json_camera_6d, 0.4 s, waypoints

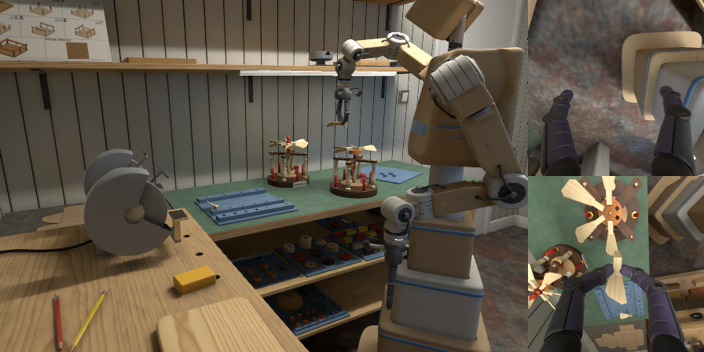R 347 -241 1567, -1 98 22, 23 22 -95, 6, tips 0 -10 145, 0 12 145. L 361 321 999, 2 97 24, 39 -23 89, 126, tips 0 75 146, 0 -74 147. Base. Camera 1263, -1 -97 -24
{"right": {"position": [0.347, -0.241, 1.567], "rotation": [0.974, -0.039, 0.224, 0.227, 0.215, -0.950], "gripper": 0.006, "thumb": [0.000, -0.010, 0.145], "index": [0.000, 0.012, 0.145]}, "left": {"position": [0.361, 0.321, 0.999], "rotation": [-0.919, -0.080, 0.387, 0.394, -0.226, 0.891], "gripper": 0.126, "thumb": [0.000, 0.075, 0.146], "index": [0.000, -0.074, 0.147]}, "base": [0.000, 0.000, 0.000]}

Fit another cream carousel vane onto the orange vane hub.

{"right": {"position": [0.372, -0.206, 1.575], "rotation": [0.738, -0.129, 0.662, 0.674, 0.142, -0.725], "gripper": 0.000, "thumb": [0.000, 0.009, 0.134], "index": [0.000, -0.017, 0.129]}, "left": {"position": [0.361, 0.321, 0.999], "rotation": [-0.919, -0.081, 0.386, 0.394, -0.226, 0.891], "gripper": 0.126, "thumb": [0.000, 0.075, 0.146], "index": [0.000, -0.074, 0.147]}, "base": [0.000, 0.000, 0.000]}
